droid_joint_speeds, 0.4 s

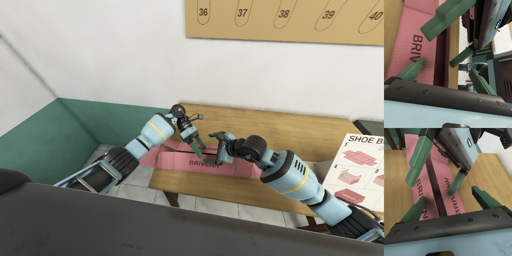R joints 53 30 -54 107 -129 54 -38, 480 -17 90, 35 66 -66, 91 -9 40, 110. L joints 64 7 -38 56 -91 102 -46, 465 15 83, -53 -66 -54, -77 11 63, 109. Torso joints 475. Base. Camera 143 12 594, 66 10 -74, 15 -99 0

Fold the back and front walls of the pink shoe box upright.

[0.01, -0.07, -0.03, -0.25, 0.07, -0.13, -0.17, 0.00, 0.01, 0.00, 0.00, -0.02, 0.00, 0.00, -0.01, 0.00, 0.000, 0.000, 0.000, 0.000]
